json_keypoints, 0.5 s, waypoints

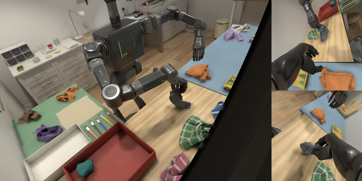R 406 42 951, 1 -9 -100, -6 99 -9, 2, tips 18 43 122, 21 60 126, 4 58 124, -12 54 122, -28 57 109. L 331 374 1003, 4 -7 -100, -47 88 -8, 44, tips 15 -17 124, 21 -76 126, 4 -77 125, -13 -77 122, -28 -79 109. Base. Camera 843 -561 1619, -63 44 -64, 68 72 -17
{"right": {"points": [404.1, 53.0, 1070.6, 406.5, 31.4, 952.1, 405.2, 53.1, 950.1], "thumb": [18.4, 42.5, 122.2], "index": [21.0, 60.4, 125.8], "middle": [4.0, 58.3, 124.3], "ring": [-12.3, 53.9, 121.7], "little": [-28.0, 56.6, 109.4]}, "left": {"points": [326.5, 382.9, 1122.1, 316.2, 402.4, 999.9, 346.5, 346.0, 1005.2], "thumb": [15.0, -17.1, 124.5], "index": [21.2, -76.1, 125.5], "middle": [4.0, -76.6, 125.4], "ring": [-12.6, -76.8, 121.5], "little": [-27.6, -78.7, 109.1]}, "base": [0.0, 0.0, 0.000]}

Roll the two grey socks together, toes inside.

{"right": {"points": [402.3, 7.1, 1028.6, 406.4, -20.8, 911.6, 403.6, -1.3, 908.5], "thumb": [17.4, 55.3, 116.9], "index": [20.4, 48.5, 121.6], "middle": [4.5, 55.5, 123.3], "ring": [-12.4, 54.7, 121.7], "little": [-28.0, 56.5, 109.4]}, "left": {"points": [326.5, 383.2, 1122.0, 316.2, 402.7, 999.8, 346.5, 346.2, 1005.1], "thumb": [15.0, -17.0, 124.5], "index": [21.1, -76.2, 125.5], "ring": [-12.5, -77.2, 121.5], "little": [-27.6, -79.1, 109.0]}, "base": [-0.1, 0.0, 0.000]}
